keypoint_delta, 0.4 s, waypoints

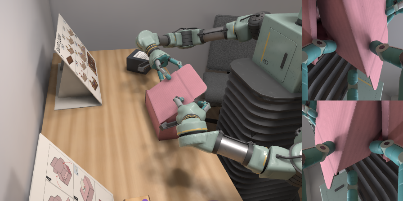R 114 551 953, 51 35 -79, 57 55 61, 59, tips 0 -38 147, 33 18 147, -32 18 147. L 159 550 758, 12 31 94, -78 -56 28, 57, tips 0 37 147, 32 -17 147, -31 -18 146. Base. Camera 675, 2 57 82, 100 -4 0

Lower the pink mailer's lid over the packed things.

R502500501491497493503509505t500494499i506504500m494503500 L502501501490498502506508496t500505500i505495500m494496500 B500500500
